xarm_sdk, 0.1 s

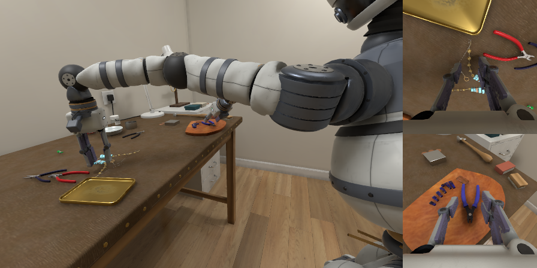R 621 167 54, 83 6 -56, 13 -99 9, 50. L 375 632 43, 7 -2 -100, 19 98 -1, 36. Camera -208 487 260, 91 -29 -30, -32 -95 -6
right.set_servo_cartesian([620.9, 166.7, 54.0, 171.1, -55.4, 15.0])
right.set_gripper_position(352)
left.set_servo_cartesian([374.6, 631.7, 42.7, -179.6, 4.3, 168.9])
left.set_gripper_position(255)

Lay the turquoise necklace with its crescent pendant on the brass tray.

right.set_servo_cartesian([603.7, 160.1, 91.9, 173.4, -55.0, 16.4])
left.set_servo_cartesian([375.6, 630.4, 28.9, -179.9, 0.7, 168.0])
left.set_gripper_position(142)
